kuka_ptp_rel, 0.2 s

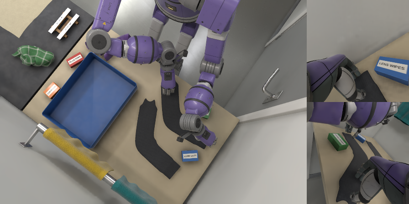R joints 90 1 -117 113 23 -78 99, 300 141 34, 0 0 -100, 86 51 0, 40, tips 15 19 124, 21 74 125, 4 74 126, -12 75 122. L joints 37 15 3 92 -24 -102 73, 464 401 34, 0 0 -100, -6 -100 0, 40, tips 15 -20 124, 21 -74 125, 4 -75 126, -12 -75 122. Torso joints 483. Base. Camera 581 199 1302, -13 -7 -99, -47 88 0

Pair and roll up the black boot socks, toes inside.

R: PTP_REL {A1 -2.53, A2 0.74, A3 0.81, A4 -1.06, A5 -1.78, A6 -0.08, A7 -1.84}
R: GRIP(40.7)
L: PTP_REL {A1 -0.49, A2 -0.22, A3 -0.02, A4 -0.88, A5 -0.04, A6 1.24, A7 0.73}
L: GRIP(39.8)
